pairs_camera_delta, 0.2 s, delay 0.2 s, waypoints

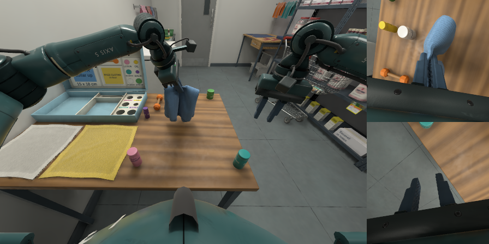R 260 -20 396, -5 76 65, -91 -30 28, 28. L -13 -128 468, 33 42 85, 0 90 -44, 5. Base. Head 0 42. Camera 409, 0 -74 -67

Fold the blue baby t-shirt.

R: position x=+0 y=+0 z=+0 | L: position x=+2 y=-35 z=+49 rotation rx=-1.3 ry=+0.0 rz=-0.1 grip=-5 | base forward=+0 left=+0 turn_left=+0.0
